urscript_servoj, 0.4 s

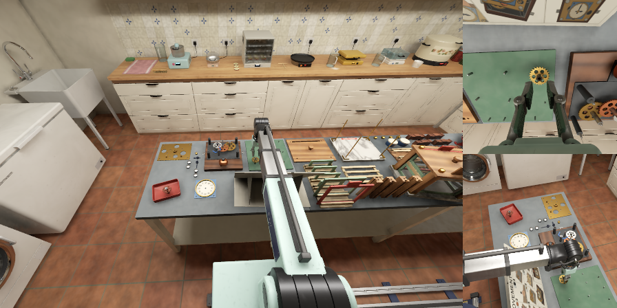R joints 2 85 124 124 0 -85 -2, 754 -21 107, 0 0 -100, 0 100 0, 26. Torso joints 711. Base. Head -2 48. Camera 34 167 900, 67 -3 -74, -4 -100 0
servoj([0.0301, 1.4765, 0.124, 0.124, 0.0023, -1.4812, -0.0347])
rq_move(186)
set_torso([0.711])
set_base([0.000, 0.000, 0.0000])
set_head([-0.0430, 0.8313])

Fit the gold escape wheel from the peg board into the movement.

servoj([0.0306, 1.4633, 0.124, 0.124, 0.0001, -1.4668, -0.0344])
